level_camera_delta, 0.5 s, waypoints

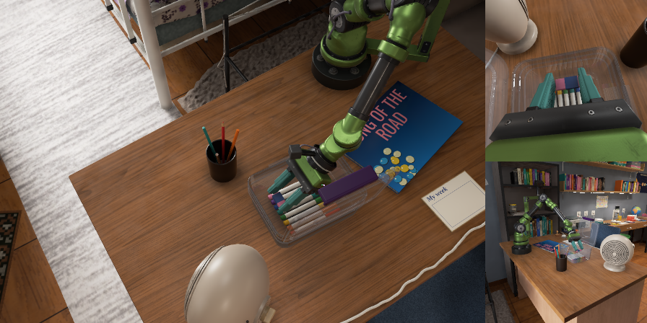R 61 1076 556, -65 68 -34, -46 0 89, 42. Camera 1172, -2 85 52, 100 2 0

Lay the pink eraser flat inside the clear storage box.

R487566493500500500494
